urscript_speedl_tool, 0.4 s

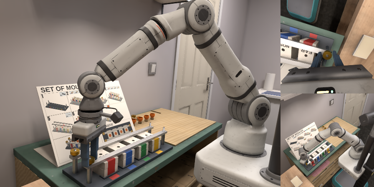R -131 314 574, 0 100 0, -31 0 -95, 37. Base. Camera 1286, 1 18 98, 100 -6 0

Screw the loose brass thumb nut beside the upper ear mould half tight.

speedl(in_tool([-0.001, 0.000, -0.002, 0.00, 0.00, -0.11]), a=5)
rq_move(169)
set_base([0.000, 0.000, 0.000])
